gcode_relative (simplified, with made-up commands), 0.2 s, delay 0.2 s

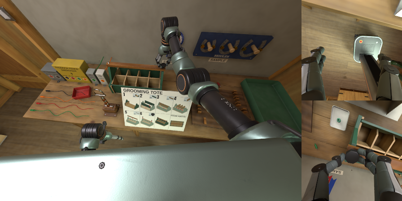R 677 -128 255, -1 0 -100, -18 98 1, 28, tips 0 -23 145, 12 22 146, -12 22 147. L 252 255 29, 0 0 -100, 0 -100 0, 126, tips 0 75 145, 12 -74 147, -12 -74 147. Base. Camera 121 -4 741, 50 -3 -87, -6 -100 0

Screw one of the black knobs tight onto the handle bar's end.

T1 G91 G1 X-0.9 Y0.3 Z-0.2 A-0.1 B0.0 C-23.3 S12.0
T1 M100 (thumb) 0.0 2.5 -1.0
T1 M100 (index) 0.0 -2.1 -1.1
T1 M100 (middle) 0.0 -2.1 -0.2
